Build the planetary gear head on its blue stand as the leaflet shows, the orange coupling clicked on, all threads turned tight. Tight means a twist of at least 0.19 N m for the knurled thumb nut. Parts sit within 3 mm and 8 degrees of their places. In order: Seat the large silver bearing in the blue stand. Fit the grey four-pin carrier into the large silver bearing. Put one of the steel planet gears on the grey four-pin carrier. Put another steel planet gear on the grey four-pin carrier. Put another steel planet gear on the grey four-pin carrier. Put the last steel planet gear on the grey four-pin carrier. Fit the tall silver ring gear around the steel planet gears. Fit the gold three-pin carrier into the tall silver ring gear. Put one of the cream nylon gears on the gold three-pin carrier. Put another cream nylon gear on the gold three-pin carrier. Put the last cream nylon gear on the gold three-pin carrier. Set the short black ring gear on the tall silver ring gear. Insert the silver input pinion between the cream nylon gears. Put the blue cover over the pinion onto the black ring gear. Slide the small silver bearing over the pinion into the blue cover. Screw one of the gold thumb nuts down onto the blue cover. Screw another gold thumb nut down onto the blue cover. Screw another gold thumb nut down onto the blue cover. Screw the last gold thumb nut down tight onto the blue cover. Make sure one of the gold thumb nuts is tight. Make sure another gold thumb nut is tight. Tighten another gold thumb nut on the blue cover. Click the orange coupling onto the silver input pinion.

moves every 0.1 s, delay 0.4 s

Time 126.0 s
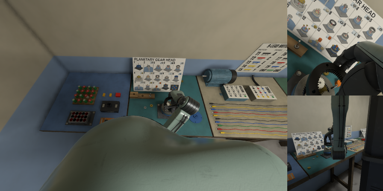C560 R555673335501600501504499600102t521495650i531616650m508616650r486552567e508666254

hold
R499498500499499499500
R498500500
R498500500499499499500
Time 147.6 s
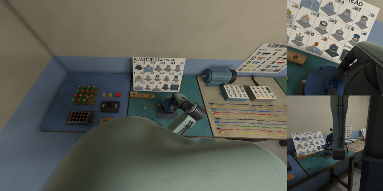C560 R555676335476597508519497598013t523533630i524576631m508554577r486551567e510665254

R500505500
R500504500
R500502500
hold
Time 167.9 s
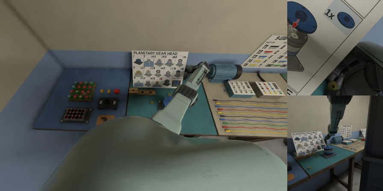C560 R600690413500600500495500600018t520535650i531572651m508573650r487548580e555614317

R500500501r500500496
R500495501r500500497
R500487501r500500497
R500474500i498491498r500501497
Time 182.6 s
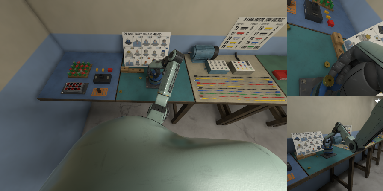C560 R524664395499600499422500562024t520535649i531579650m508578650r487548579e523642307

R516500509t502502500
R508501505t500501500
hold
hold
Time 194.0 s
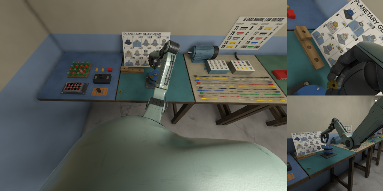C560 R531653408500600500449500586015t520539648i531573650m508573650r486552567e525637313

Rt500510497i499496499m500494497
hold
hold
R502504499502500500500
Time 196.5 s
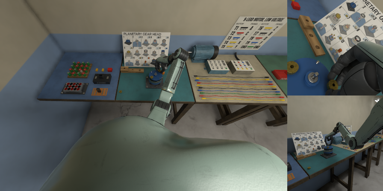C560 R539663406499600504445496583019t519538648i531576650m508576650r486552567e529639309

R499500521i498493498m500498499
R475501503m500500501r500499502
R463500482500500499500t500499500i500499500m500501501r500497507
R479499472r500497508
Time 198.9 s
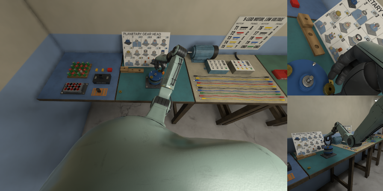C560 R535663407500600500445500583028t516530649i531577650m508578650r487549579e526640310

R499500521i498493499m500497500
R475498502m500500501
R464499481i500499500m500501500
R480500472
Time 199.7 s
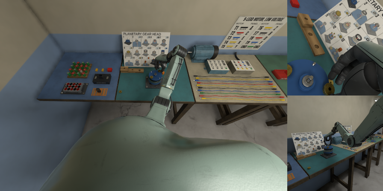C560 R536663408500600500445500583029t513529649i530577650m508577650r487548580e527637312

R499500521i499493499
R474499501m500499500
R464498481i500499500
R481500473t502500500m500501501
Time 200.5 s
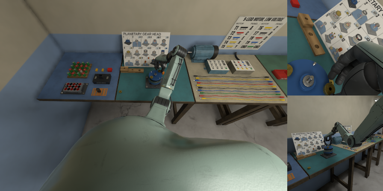C560 R536663408500600500445500583029t513529649i531577650m508577649r487548580e527638312

R500501521
R475499501m500499499
R464498481
R481499473m500501500
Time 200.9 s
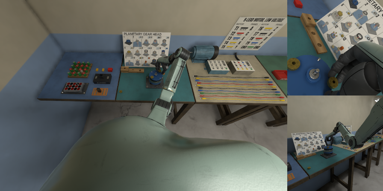C560 R544663409500600500445500583026t520535649i532582651m508579651r487548580e532634314

R504500478t507507499
R528501499t502503499
R538502519t500501500
R523502526m499492498
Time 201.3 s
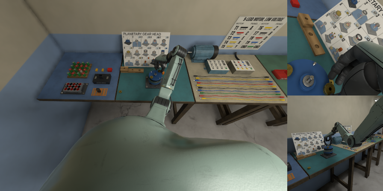C560 R535663407500600500445500583028t516530649i531577650m508577649r487548580e526640310

R499501521m500497499
R475499501m500499500
R465498481m500501500
R481499473
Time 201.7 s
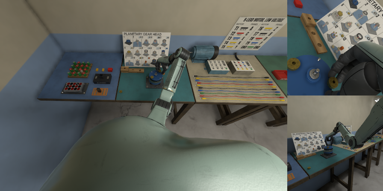C560 R545663409500600500445500583026t520535649i532582651m508579650r487548580e532634314

R503500478t507506499
R528501499
R538502519t501500500
R524502526t499500500m499492498
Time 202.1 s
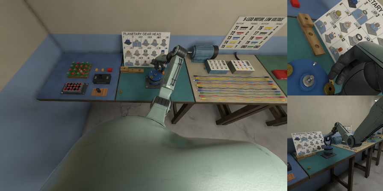C560 R535663407500600500445500583028t516530649i531577650m508578650r487548580e526640310

R500500521
R475499502m500499500
R465499483
R485500483
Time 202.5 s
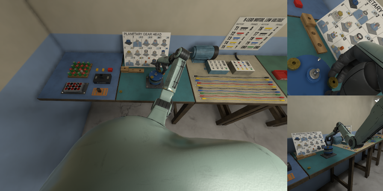C560 R543663407500600500444500583028t520535649i532584651m508580650r487548580e531636312

R507500494t508507500
R514501500t504506499
R507501501t502502500
Rt499500500
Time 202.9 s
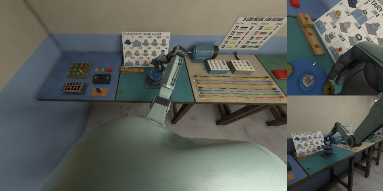C560 R535664408500600500445500583029t515529649i531577650m508577650r487548580e527639311

Rt499499500
Rt499499500
hold
R502501501
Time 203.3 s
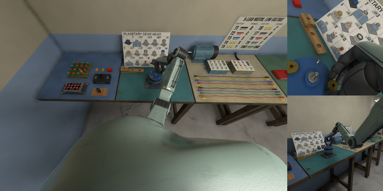C560 R539664407500600500445500583022t521536649i531577650m508577650r487548580e528638311

hold
hold
R500500500
hold
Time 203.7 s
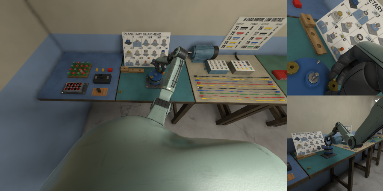C560 R539664407500600500445500583023t520535649i531577650m508577650r487548580e528638311

hold
R496500490
R495500483
R512500497m500499500
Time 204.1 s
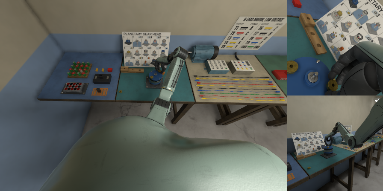C560 R539664407500600500445500583023t520535649i531577650m508577650r487548580e529638311

R529501515
R520501525m500492498
R499501522i498492498m500498499
R475500503
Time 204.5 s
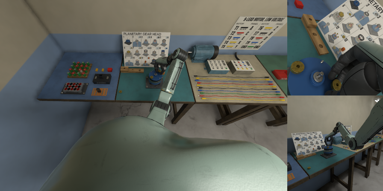C560 R540663405500600500445500583027t520535649i531579650m508584651r487548580e529639310

R463498482i500500499m500501500
R480499472i500501500
R502500477t508506500
R527501499
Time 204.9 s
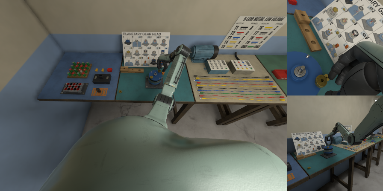C560 R539664411500600499445500583023t519534649i530577650m508577649r487548580e528634314

R537502519t500501500
R523501526m499491498
R499500521i498493499m500497500
R474499501i500498500m500499500
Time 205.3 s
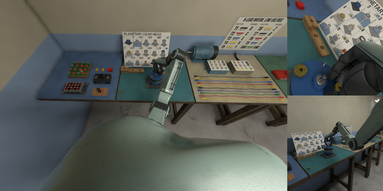C560 R540663405500600501444500583027t520535649i531578650m509585651r487548580e529639310

R464498482m500501500
R481500474
R503500477t510505500
R527500498t503503499
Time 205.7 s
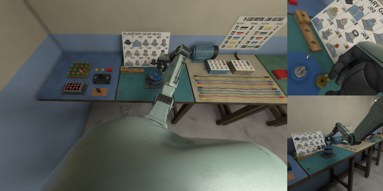C560 R540664411500600499445500583023t518534649i530578650m508577650r487548580e529634314

R537502519t501501500
R523501526t499500500m499491498
R500500522m500497499
R475499502
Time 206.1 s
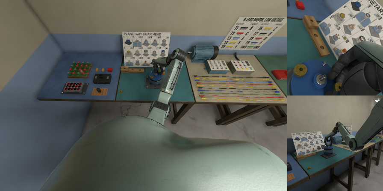C560 R540663405500600501444500583027t520535649i531577650m509585652r487548580e529639310

R464499483m500501500
R484500483
R507500493500498501500t509506500
R514500500500488501500t506506499
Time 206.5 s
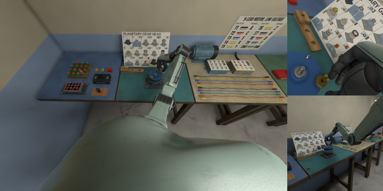C560 R541664412499600499445500583023t519535649i531578650m508577650r487548580e530633315

R507501502499477500500t502504499i500498500m500499500
R502500502500473500500t499506500i500495500m500496500
R500500500500474500500t498503500i500495500
R499500499500484500500t498498500i500499500m500495500
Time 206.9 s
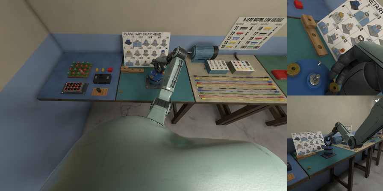C560 R539664407500600500438500579024t520534649i531578650m508578650r487548580e530636313

Rm500499500
Rt500515496i499492498m500496498r500501498
R500500500500500500500t502527492i498486496m500491496r500500496
Rt503528491i498485495m499489495
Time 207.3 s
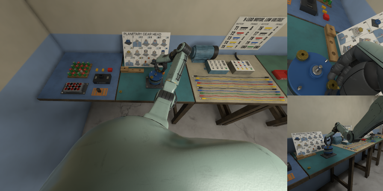C560 R539664407500600500415500553018t520536649i531575650m508574650r487548580e534627320

R500500500500502500500i497485495r500500496
R500500500500515500500t504529489i497483494m499488495r500500497
R499500500500529500500t503526491i497485495m500491496r500500497
R499500500500535499500t504527490i497484495m500490496r500501497
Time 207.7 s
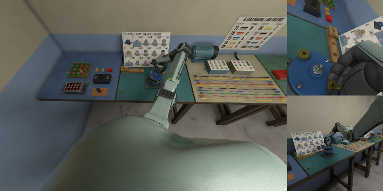C560 R539664407500600500415500552015t519539648i531574650m508572649r487548577e534627320

R499500500500536499500t507531488i496484494m500488494r500501497
R499500501500536500500t509534486i496483493m500485493r500501497
R500500501500536500500t511536485i496483493m499484492r500501497
R500500501501536499500
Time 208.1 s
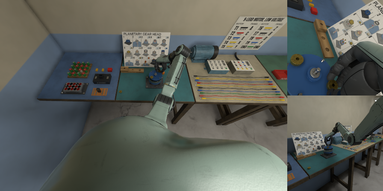C560 R539664407500600500434500575013t516540648i532572650m507572649r487548573e531633315

R500500501501533499500t513536484r500501498
R500500501500521499500
Rt513527490i497488495m500487494r500501499
R501499502500499500500t505509498i499496498m501496498r500500501
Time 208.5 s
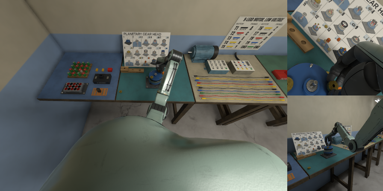C560 R539664407499600499483500598012t513540648i531570649m508572649r486550569e524643307

R501500502500496500500t501499500i499500500m500501500
R501500501500493500500t501499500i499501500r500499501
R501500501500490500500t501500500i499501500m500501500
R502500500499488500500t501500500i500501500m500501500
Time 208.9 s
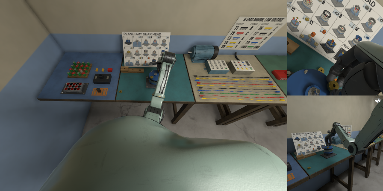C560 R539664407500600500507500600010t511541647i532569649m506572649r486551568e519646304

R503499500499489499500t501498500i500503500m500504500
R502499500500493500500t503494500i500508500m500508500r500499503
Rt506494501i499508500m501506501r500499506
Rt506497501m501503501r500499507
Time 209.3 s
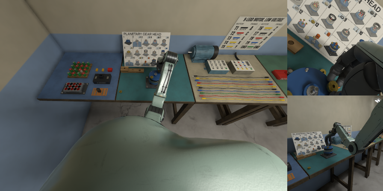C560 R539664407500600500493500600016t511537648i532572650m507574649r486550569e521645305

Ri499501500m501499500r500499507
Rt502501500m501499500
Rr500500503
hold
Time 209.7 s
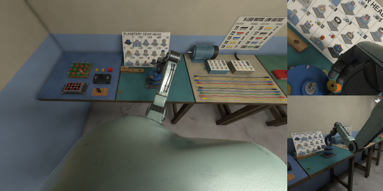C560 R539664407500600500487500599030t517531649i531581650m507581650r487549574e522644306

R499500500t501500500
hold
hold
hold
R500494500
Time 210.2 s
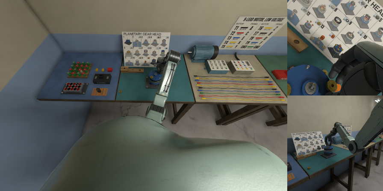C560 R539664407500600500487500599028t519532649i531580650m508580650r487548579e522644306

R499487502t500498500i500502500m500502500
R498482512500503500500t500496500i500504500m500504500
R496482523500505500500
R495490531500506499500
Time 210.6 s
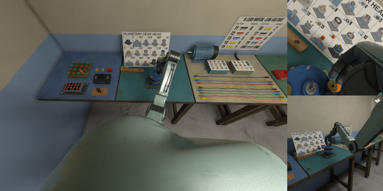C560 R539663407500600500487500599028t519532649i531580650m508580650r487548579e522644305

R494503534500507499500
R495518531500507500500
R495531526501506500500
R497540518
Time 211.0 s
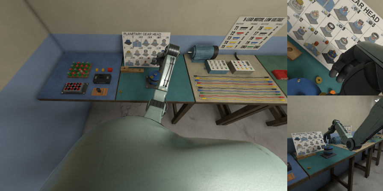C560 R538656414500600500492500600035t519529649i531584650m508583650r487548579e522640311

R498542510501502499500
R499534504
R500522501
R500511499
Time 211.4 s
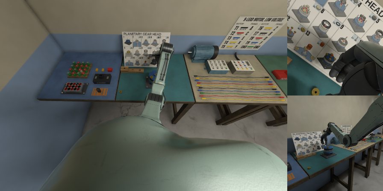C560 R536668428500600499501501600036t519528649i531584650m508584650r487548579e519634318

hold
hold
hold
R501506500
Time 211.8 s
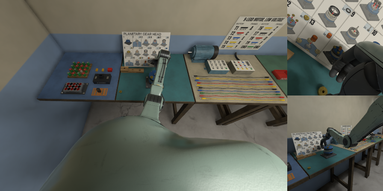C560 R536679429500600499503501600036t519528649i531584650m508584650r487548579e519636317

R501512501
R500519500
R500522500t500503500i500499500m500498500
R500520500t500506500i500496500m500495500
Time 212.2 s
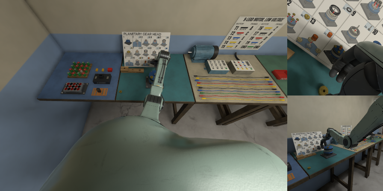C560 R536680429501600500503500600036t519528649i531584650m508584650r487548579e519636317

R500513500501500500500
R500506500t500505500i500496500m500495500
Rt500504500i500496500m500495500
R500500500t500504500i500496500m500495500
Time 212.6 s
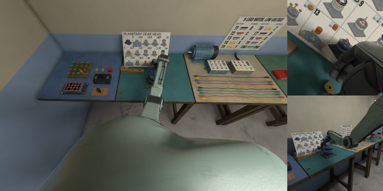C560 R536688429500600499503501600032t519531649i531583650m508582650r487548579e518636316

Rt500504500i500496500m500495500
Rt500505500i500496500m500495500
Rt500500499i500496500m500500499
Rt500500499i500495500m500500499
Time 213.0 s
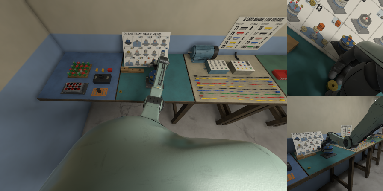C560 R536690429500600500503500600021t519536649i531577650m508575650r487548579e518637316

Rt501508498i500498499m500496498
Rt501515496i499497498m499493498r500500497
Rt501513498i499498499m499494499r500500496
R500499500t501513497i499495499m499494498
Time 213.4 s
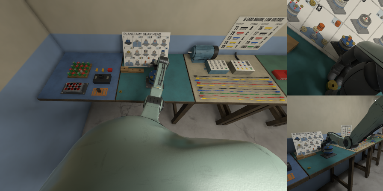C560 R536690429500600500503500600019t519536649i531574650m508574650r487548579e518637316

R500492500m500493498r500500497
R500482500500501500500i499494498m500493497r500500497
R500467498500502500500t501511497r500500497
R500455494500504500500r500501497
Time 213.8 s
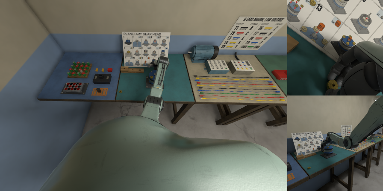C560 R536690429500600500503500600016t519539649i531575650m508573650r487549576e518637316

R501450488500508500500t501512496r500501497
R501452482499511501500t501514496i499494498m500492497r500501497
R501460476499515501500t502516495i499493498r500501497
R502470473499517500500m500491496
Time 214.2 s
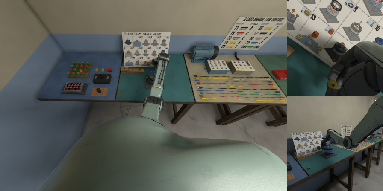C560 R536679428500600500505500600015t519539649i531574650m508573650r487549573e518637315

R501479472499518500500t502516495r500501498
R501486472499518500500r500501499
R502492472498518500500
R502496472498518500500
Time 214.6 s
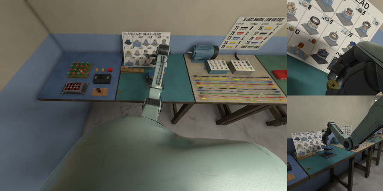C560 R537659418500600501527499596015t519539649i531574650m508573650r486550569e516641312

R501499472499518500500
R502502471499519500500
R502504472499518500500
R501505475499516500500
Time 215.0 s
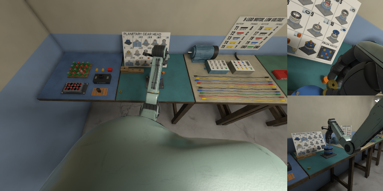C560 R537654406500600501553499585015t520539648i531574650m509573650r486551567e512645307

R501505481498513500500
R501504488498508500500
R500503494499504500500
Rt501513496m499492497
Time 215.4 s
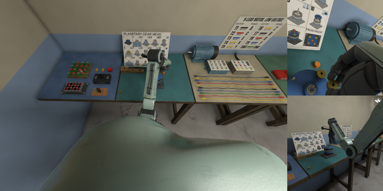C560 R538655395500600501571499570015t520539648i531574650m509573650r486551567e510649302

Rt501511497i499495498m499493497r500501500
hold
R500501500
R499504499501500498500
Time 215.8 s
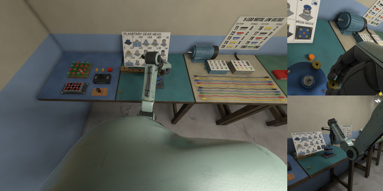C560 R539657390500600500579500562015t520539648i531574650m509573650r486551567e508651300

R497508499502500496500
R497509499502500497500
R499510499
R500508500
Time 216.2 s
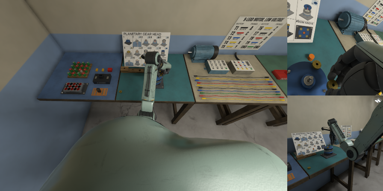C560 R538658390501600501579499562015t519539649i531574649m508572650r486552567e507651299

R501505500
R500503500
R500503500
hold
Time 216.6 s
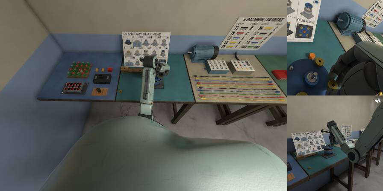C560 R538662390504600502578496562015t519539649i531574649m508572650r486552567e506653296

hold
hold
Rt500506499i499497500m500496499
R500501500t500501500i500501500m500499500
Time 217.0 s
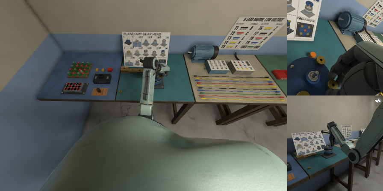C560 R538663390504600502578496562015t519539649i531574649m508572650r486552567e506654295

Rt500499500m500501500
R498501500
R489501504499500502500t500499500i500501500m500501500
R484500504498500504500i500501500m500501500
R498500489498499503500t500498500i500502500m500499499
R514501476m501495498
R523502485m501493497
